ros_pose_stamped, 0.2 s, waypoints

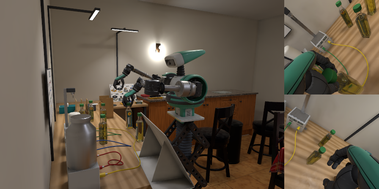R 445 -390 350, 0 1 -100, 100 -4 0, 31, tips 15 24 124, 24 70 125, 6 70 125, -10 40 66, -21 39 60. L 403 -129 238, 0 0 -100, -98 18 0, 18, tips 15 -30 124, 24 -62 126, 6 -64 125, -10 -43 56, -22 -42 51. Base. Camera 649 1326 547, -24 -96 -15, -97 24 1
right_pose: {position: {x: 0.4454, y: -0.3898, z: 0.3501}, orientation: {x: -0.721, y: -0.693, z: -0.001, w: 0.004}}
right_gripper: {position: 0.0310}
right_thumb: {thumb_x: 0.0151, thumb_y: 0.0238, thumb_z: 0.1240}
right_index: {index_x: 0.0236, index_y: 0.0698, index_z: 0.1250}
right_middle: {middle_x: 0.0062, middle_y: 0.0697, middle_z: 0.1253}
right_ring: {ring_x: -0.0100, ring_y: 0.0402, ring_z: 0.0660}
right_little: {little_x: -0.0214, little_y: 0.0389, little_z: 0.0598}
left_pose: {position: {x: 0.4029, y: -0.1293, z: 0.2384}, orientation: {x: 0.641, y: -0.767, z: 0.000, w: 0.003}}
left_gripper: {position: 0.0180}
left_thumb: {thumb_x: 0.0154, thumb_y: -0.0297, thumb_z: 0.1239}
left_index: {index_x: 0.0240, index_y: -0.0616, index_z: 0.1259}
left_middle: {middle_x: 0.0065, middle_y: -0.0638, middle_z: 0.1252}
left_ring: {ring_x: -0.0102, ring_y: -0.0434, ring_z: 0.0558}
left_little: {little_x: -0.0218, little_y: -0.0419, little_z: 0.0510}
base: {forward: 0.0000, left: 0.0000, turn_left: 0.000}

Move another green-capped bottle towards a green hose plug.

right_pose: {position: {x: 0.4449, y: -0.3897, z: 0.3504}, orientation: {x: -0.721, y: -0.693, z: -0.001, w: 0.004}}
right_gripper: {position: 0.0311}
right_thumb: {thumb_x: 0.0153, thumb_y: 0.0239, thumb_z: 0.1239}
right_index: {index_x: 0.0236, index_y: 0.0700, index_z: 0.1250}
right_middle: {middle_x: 0.0062, middle_y: 0.0697, middle_z: 0.1256}
right_ring: {ring_x: -0.0101, ring_y: 0.0402, ring_z: 0.0657}
right_little: {little_x: -0.0212, little_y: 0.0389, little_z: 0.0598}
left_pose: {position: {x: 0.4436, y: -0.1096, z: 0.2391}, orientation: {x: 0.642, y: -0.767, z: 0.001, w: 0.002}}
left_gripper: {position: 0.0031}
left_thumb: {thumb_x: 0.0184, thumb_y: -0.0553, thumb_z: 0.1141}
left_index: {index_x: 0.0209, index_y: -0.0447, index_z: 0.1196}
left_middle: {middle_x: 0.0059, middle_y: -0.0498, middle_z: 0.1192}
left_ring: {ring_x: -0.0103, ring_y: -0.0437, ring_z: 0.0556}
left_little: {little_x: -0.0212, little_y: -0.0411, little_z: 0.0515}
base: {forward: -0.0001, left: 0.0001, turn_left: 0.000}
